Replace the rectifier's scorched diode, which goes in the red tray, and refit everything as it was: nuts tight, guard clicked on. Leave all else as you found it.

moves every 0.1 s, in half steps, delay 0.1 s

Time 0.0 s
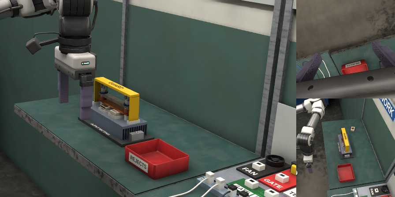C518 R466589507501600500449501586110e432537591

hold
R504498513500490500500
R513492536500476500500
R520488556500466500500
R523486564500462500500
R523486564500460500500
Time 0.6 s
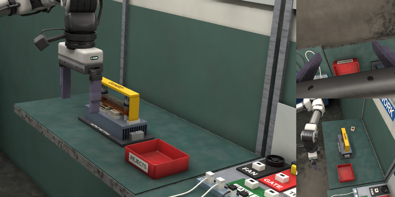C518 R468587515500600500435501576110e428536595

R523486564500460500500
R523486564500460500500
R523486564500460500500
R524486562500460500500
R524486562502460501500
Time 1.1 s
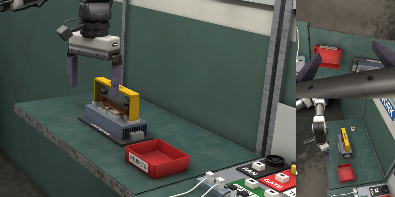C518 R474584531501600499413501549110e420534602

R523488564502460501500
R523488564500460500500
R523486564500460500500
R523486564500460500500
R523486564502460501500
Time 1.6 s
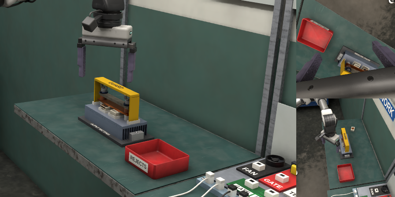C518 R480580547500600499401500516110e413532606

R524488562500460500500
R524486562501460498500
R523486564501460498500
R523486564502460501500
R523488564502460501500
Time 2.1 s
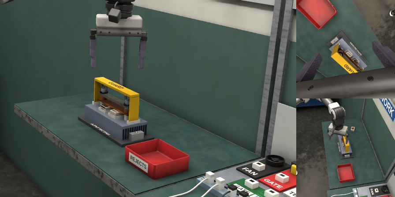C518 R486577563501600500402500481110e408530608

R524488562500460500500
R523486564500462500500
R522486561500462500500
R523488559503462499500
R517490545503472499500
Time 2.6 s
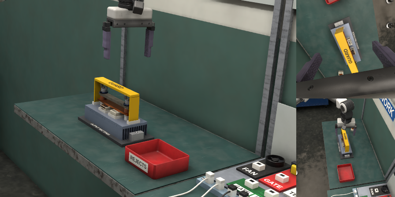C518 R492574579500600499414499449110e407528608

R509494523500486500500
hold
hold
hold
R495504504501500498460
R480520526501500498460
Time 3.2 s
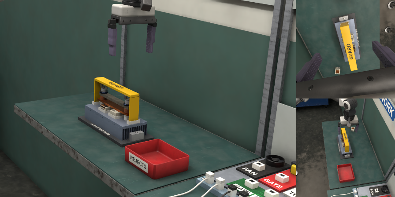C518 R493573583500600500419500441110e407527608

R462542546500502500460
R456568558500502500500
R459586553500502500460
R472602537500500500460
R483604520500500500470
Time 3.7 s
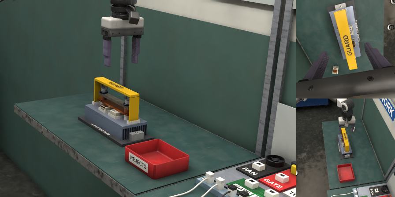C518 R485585593501600500419501442071e398533615

R494584508
R497556501
R498526499
R500510500
hold
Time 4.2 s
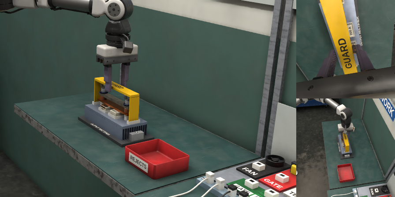C518 R483603596501600500419501442041e395542618

hold
hold
R500498500500500500460
R500498500500500500460
R500498500500500500460
R500500500500500500467
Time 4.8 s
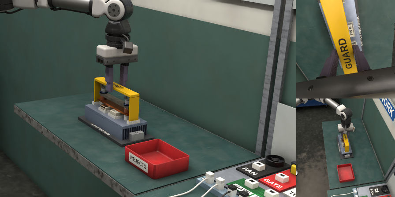C518 R483603596501600500419500442030e395542618

hold
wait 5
R500480500
R500460500
R502436501
R504430502
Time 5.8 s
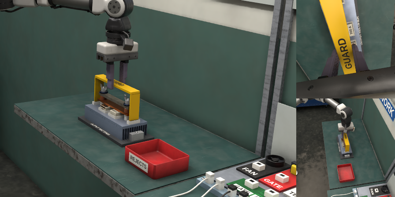C518 R483599596501600500419501442029e395540618

R517450511
R531470523
R548508534
R559548542
R566576546
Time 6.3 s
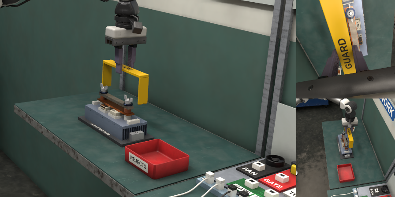C518 R490592601500600500419500442029e399537615

R565584548
R561586543
R551584536
R534570522500500500500
R513548509
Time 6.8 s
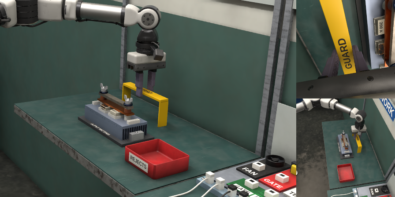C518 R505612611500600500419500442029e413549610

R504524502
R499508502
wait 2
R499502502500500500513
hold
R499500502
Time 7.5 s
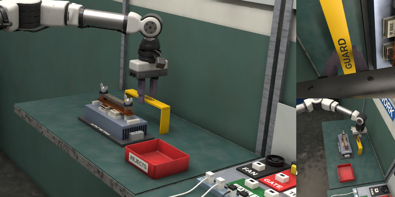C518 R506616612500600500419500442029e416553609

hold
hold
hold
hold
hold
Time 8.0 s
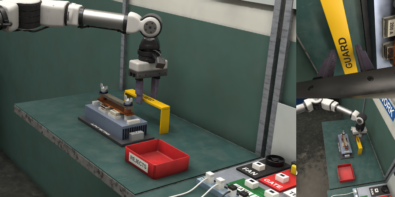C518 R506616612500600500419500442042e415553610

hold
R494472499
R483446498
R459434497
R436446493
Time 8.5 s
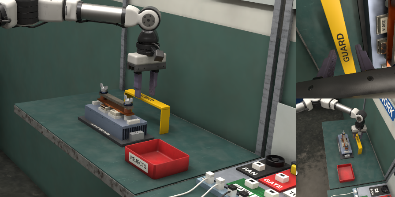C518 R503609612500600500419500442042e414550610

R415460494
R407470492500500500500
R404476490
R410478491500500500500
R429490494
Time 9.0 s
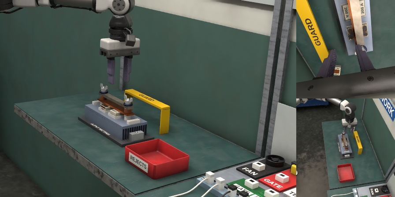C518 R482600610501600500419501442042e394542619

R453504496
R477508497
hold
hold
hold
R508512497
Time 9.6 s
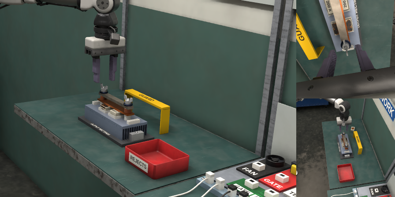C518 R474600609501600500419501442042e384540621

R515522492
R526524489
R531518489
R534510495
R532504508
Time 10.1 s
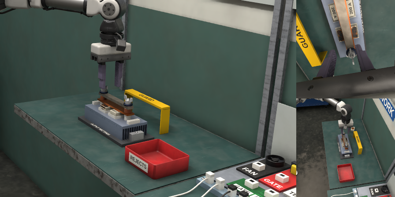C518 R479604607500600500419500442042e388542620

R527500526
R517500541
R498500551
R477500549
R462498534
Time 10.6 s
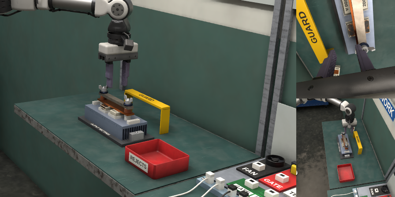C518 R482605614500600500419500442042e393544619

R455498513
R463498485
R476500467
R499500454499500502500
R521500452
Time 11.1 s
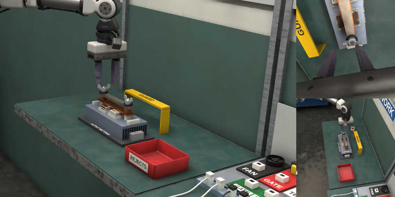C518 R474604614501600501419501442041e384543622

R539498464
R545500487
R536500517
R523500534
R500498547
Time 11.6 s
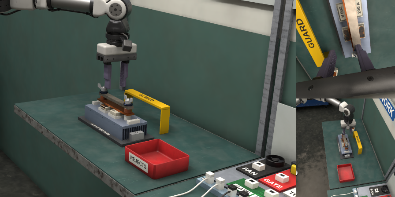C518 R482604610500600500419500442042e392543619

R479498548
R462500534
R455500513
R463500485
R476498467
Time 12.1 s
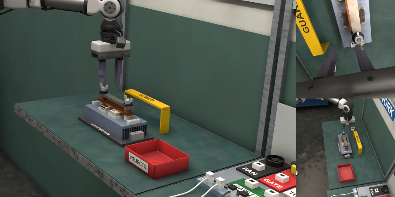C518 R476604617501600500419501441041e386543621

R499498454
R522498453
R541500465
R545500487
R535500516
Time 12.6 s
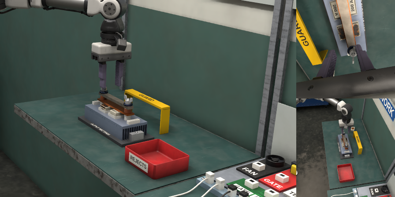C518 R479604609500600500419500442042e389542620

R523500534
R501500546
R479500548
R463498532
R455500513
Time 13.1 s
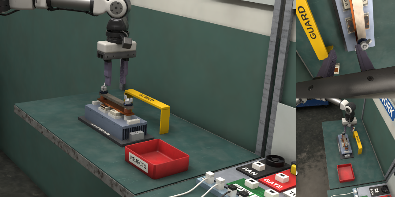C518 R481604617500600500419500441042e391544620

R463500485
R476500467
R499500454
R521498452
R539498464
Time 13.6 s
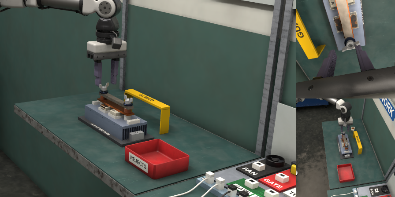C518 R475604612500600500419501441042e384542621

R545500487
R537502515
R523500534
R501500546
R478500547
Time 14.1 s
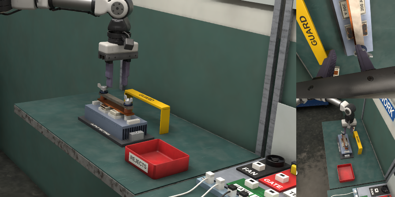C518 R483604612500600500419500442042e393543619

R463498532
R455498513
R463498485
R476500467
R498500456
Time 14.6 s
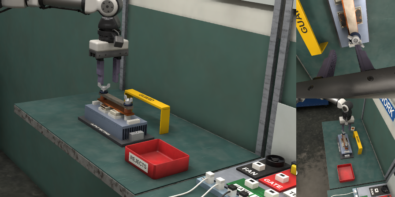C518 R475603616501600500419501441041e385543621

R522500453
R544500467
R549500488500498500500
R518500496500486500500
R479502493500474500500
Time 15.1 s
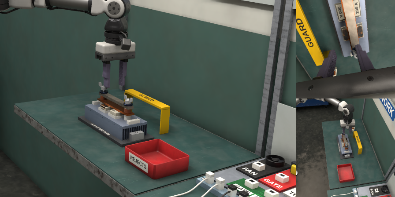C518 R482603609500600500419500441042e391542619

R455504499500464500500
R454506505500460500500
R471512508500460500500
R488514505500464500500
R499510502500476500500
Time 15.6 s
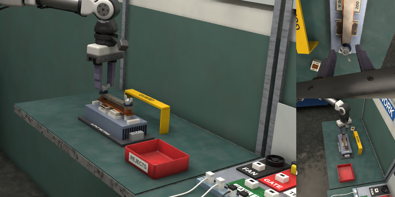C518 R474605609500600500442500419042e384541621

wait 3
R500500500500500500460
R500500500500500500460
R500500500500500500460
hold
hold
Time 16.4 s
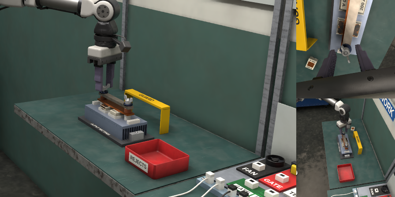C518 R474606609500600500448500415042e384541621

R500500500500500500472
hold
hold
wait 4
R500484500
R499468502
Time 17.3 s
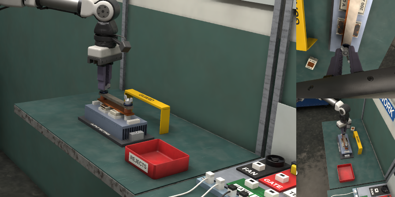C518 R474606609500600500448500415015e384541621

R493466510500508500500
R484482521500516500500
R474516536500526500500
R467548546500534500500
R461568552500540500500
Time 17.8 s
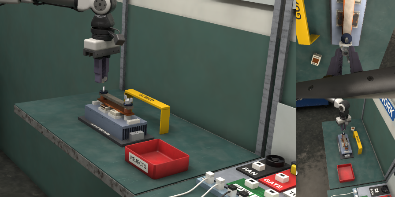C518 R470603614500600500438500422015e381539621

R461572554500542500500
R461572554500540500500
R461572552500540500500
R465574549500538500500
R472574542500532500500
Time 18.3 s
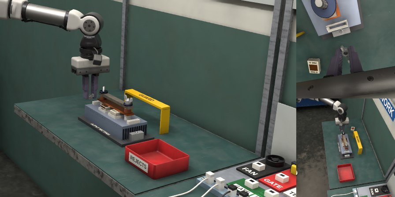C518 R460621628500600500414500449015e371550625

R482562526500520500500
R493544510
R499522502
hold
R500504500
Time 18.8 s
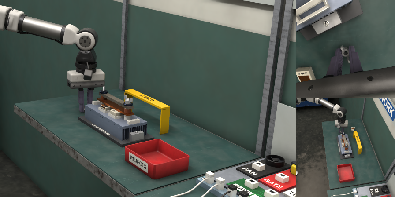C518 R457633632500600500409500459015e368557625

hold
hold
R500502500500500500527
hold
R500500500
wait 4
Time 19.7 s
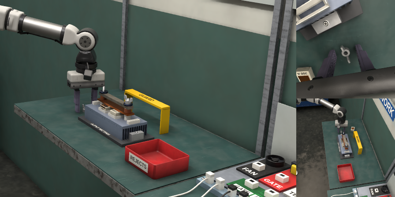C518 R457633632500600500409500459042e368557625

hold
R500468500
R501434498
R506406492
R512404481500498500500
R528412463500496500500
